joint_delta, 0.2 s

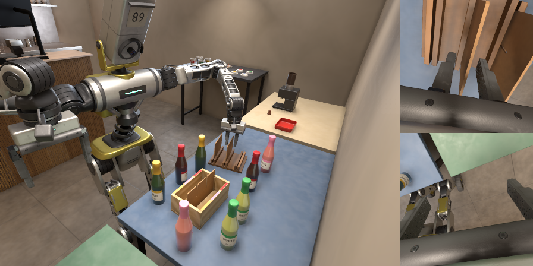R joints 147 70 -124 108 -67 104 -144, 360 -350 341, 0 0 -100, 0 -100 0, 110. L joints 110 78 -127 116 -94 72 -33, 357 361 97, 0 0 -100, -94 -35 0, 31. Torso joints 427. Base. Camera 847 -430 663, -58 65 -49, 73 68 4

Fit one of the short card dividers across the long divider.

L501500501500501502500469 B500500500
